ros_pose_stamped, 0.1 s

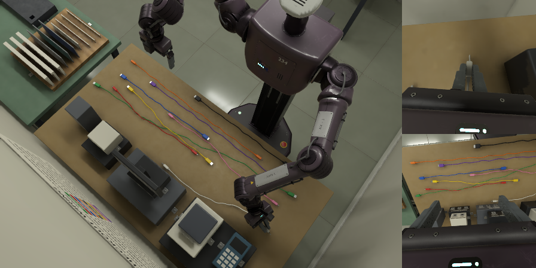R 381 -343 464, 0 0 -100, 0 100 0, 110. L 556 356 52, 14 63 -77, 98 -21 0, 11. Base. Camera 807 233 1475, -27 -24 -93, -64 77 -1
right_pose: {position: {x: 0.3805, y: -0.3427, z: 0.4636}, orientation: {x: 0.000, y: -1.000, z: -0.001, w: 0.001}}
right_gripper: {position: 0.1100}
left_pose: {position: {x: 0.5556, y: 0.3558, z: 0.0523}, orientation: {x: -0.732, y: -0.589, z: -0.267, w: 0.214}}
left_gripper: {position: 0.0110}
base: {forward: 0.0000, left: 0.0000, turn_left: 0.000}

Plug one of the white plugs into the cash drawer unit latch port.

right_pose: {position: {x: 0.3804, y: -0.3428, z: 0.4637}, orientation: {x: 0.000, y: -1.000, z: -0.001, w: 0.001}}
left_pose: {position: {x: 0.5590, y: 0.3331, z: 0.0633}, orientation: {x: -0.798, y: -0.497, z: -0.290, w: 0.181}}
left_gripper: {position: 0.0004}
base: {forward: 0.0001, left: 0.0001, turn_left: 0.000}
